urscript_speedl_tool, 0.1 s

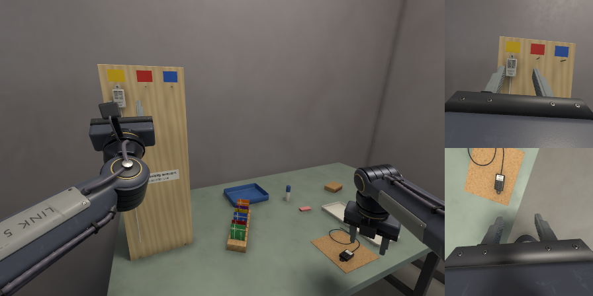R 405 412 443, 23 96 18, 72 -5 -70, 56. L -228 39 464, -32 -47 82, 93 0 37, 50. Base. Camera 1353, 0 29 96, 100 0 0

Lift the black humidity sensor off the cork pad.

speedl(in_tool([0.123, -0.091, 0.087, -0.12, 0.22, 0.62]), a=5) # right
rq_move(124) # right
speedl(in_tool([0.000, 0.000, 0.000, 0.00, 0.00, 0.00]), a=5) # left
rq_move(139) # left
set_base([0.000, 0.000, 0.00])
